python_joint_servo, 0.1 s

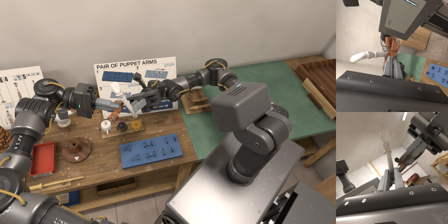R joints 71 33 -87 112 24 37 -60, 422 16 458, -31 82 48, 72 53 -44, 14. L joints 100 28 -97 83 -3 88 2, 458 54 468, -78 -60 -15, 7 16 -98, 2. Torso joints 743. Base. Camera 49 292 1047, 38 -47 -80, -73 -68 5
right.servo_j([1.240, 0.585, -1.513, 1.951, 0.418, 0.646, -1.056])
right.gripper.move(0.014)
left.servo_j([1.739, 0.491, -1.684, 1.446, -0.052, 1.539, 0.028])
left.gripper.move(0.002)
torso.move(0.743)
base.move(0.000, 0.000, 0.000)

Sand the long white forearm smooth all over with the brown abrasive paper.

right.servo_j([1.246, 0.608, -1.520, 1.963, 0.408, 0.650, -1.059])
right.gripper.move(0.000)
left.servo_j([1.739, 0.490, -1.686, 1.410, -0.055, 1.571, 0.031])
left.gripper.move(0.000)
